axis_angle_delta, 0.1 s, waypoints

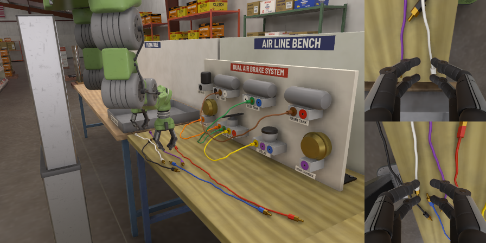R 348 185 869, 1 0 -100, 99 -16 0, 18, tips 18 -17 146, 18 17 147, -18 17 146, -18 -17 146. L 350 581 865, 0 0 -100, -100 2 0, 18, tips 19 17 147, 18 -17 147, -18 -17 146, -18 17 146. Base. Camera -116 -978 1360, 41 87 -28, 90 -44 -4

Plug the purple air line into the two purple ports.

right position: 3.8 -5.4 0.0; rotation: -0.07 0.03 -1.00 2.9; gripper: 1.8; thumb: 0.0 0.0 0.0; index: 0.0 0.0 0.0; middle: 0.0 0.1 0.0; ring: 0.0 0.0 0.0
left position: 5.1 0.7 0.3; rotation: -0.07 0.04 -1.00 3.8; gripper: 1.9; thumb: 0.0 0.0 0.0; index: 0.0 -0.1 0.0; middle: 0.0 0.0 0.0; ring: 0.0 0.1 0.0
base: 0.0 0.0 0.0
